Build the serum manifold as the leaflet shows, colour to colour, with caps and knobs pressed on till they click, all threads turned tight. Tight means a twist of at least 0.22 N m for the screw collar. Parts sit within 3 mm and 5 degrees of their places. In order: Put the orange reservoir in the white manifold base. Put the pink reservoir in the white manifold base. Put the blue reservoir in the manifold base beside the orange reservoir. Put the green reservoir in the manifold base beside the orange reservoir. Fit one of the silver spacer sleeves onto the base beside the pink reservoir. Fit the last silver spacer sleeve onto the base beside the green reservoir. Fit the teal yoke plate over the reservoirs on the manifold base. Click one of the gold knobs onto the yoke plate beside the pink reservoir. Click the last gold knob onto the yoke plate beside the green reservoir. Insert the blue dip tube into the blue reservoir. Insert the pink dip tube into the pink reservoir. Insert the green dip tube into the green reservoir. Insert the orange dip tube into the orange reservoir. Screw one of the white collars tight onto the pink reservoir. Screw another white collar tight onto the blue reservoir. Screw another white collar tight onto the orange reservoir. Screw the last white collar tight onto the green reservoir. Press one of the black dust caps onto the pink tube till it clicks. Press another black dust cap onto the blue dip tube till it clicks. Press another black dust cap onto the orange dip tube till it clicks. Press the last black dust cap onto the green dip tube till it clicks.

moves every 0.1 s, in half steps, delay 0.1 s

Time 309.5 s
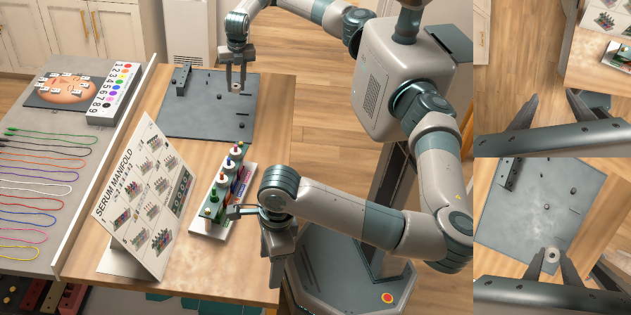C544 R507761618500600500598500519037e540700693 L524730402500600500482500598071e606683389

R485478350500470500500
R485478350498470499500
R484480350500472500500e408492363
R484482348497472501500
R484482348499472502500
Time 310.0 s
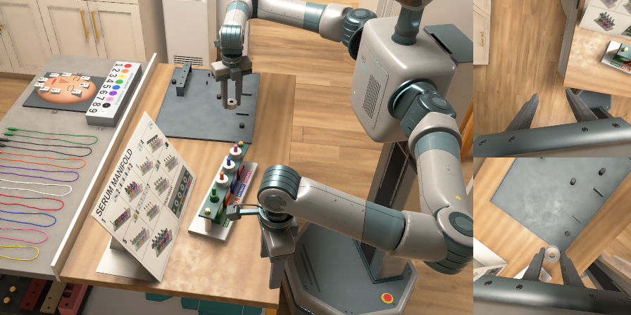C544 R503756585501600500592499540037e518700668 L524730402500600500482500598071e606683389

R486484348497470501500
R485484350499470502500
R484486350497472501500
R484486350497472501500
R484488350497472501500
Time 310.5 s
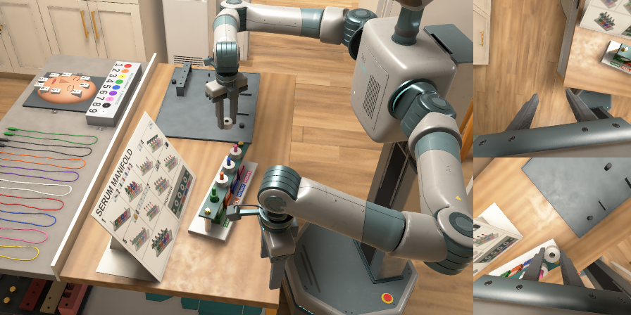C544 R499753555500600501582499557037e505698638 L525730402500600500482500598071e606683389

R485488350499472502500
R484490350499472502500
R484490350499472502500
R484490350497470501500
R483492352497470501500
